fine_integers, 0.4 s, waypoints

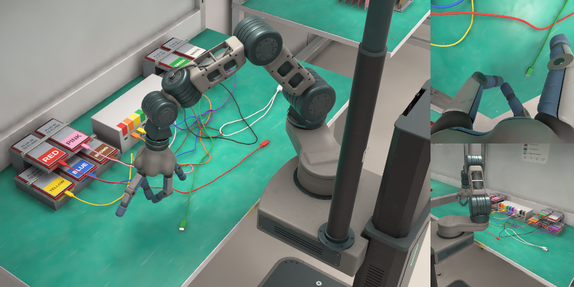R 397 309 101, 1 19 -98, -100 8 0, 0, tips 0 -10 156, 116 0 144, 0 8 155, -116 0 144. Base. Camera -368 1107 1201, 44 -63 -64, -82 -58 0
39663,30916,10133,-20345,21994,1953,0,0,-962,15575,11563,0,14432,0,813,15453,-11615,0,14390,0,0,0

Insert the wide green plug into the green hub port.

31441,29639,9208,-25537,16392,2396,692,0,-1293,15716,12324,0,13843,0,1338,15703,-12384,0,13796,-1,0,0
